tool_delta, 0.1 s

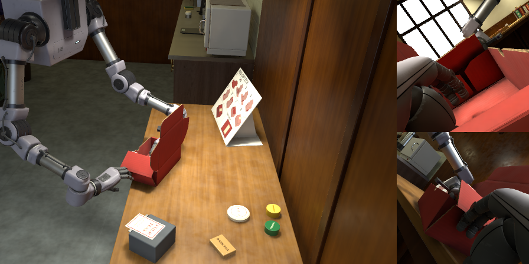R -270 952 1262, 44 72 53, 46 -69 56, 51, tips 15 14 124, 24 80 126, 5 80 126, -14 81 122, -35 81 110. L -145 950 1422, -24 83 -51, 29 56 78, 51, tips 15 -14 123, 24 -81 125, 5 -80 126, -14 -81 121, -35 -81 109. Base. Camera 1763, 2 49 87, 100 -5 0

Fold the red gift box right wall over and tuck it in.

R501517502499508492503t500499500i500500500m500504500r500499500l500500500 L506501505504502500506t499506501i500500500r500500500l500500500 B500500500
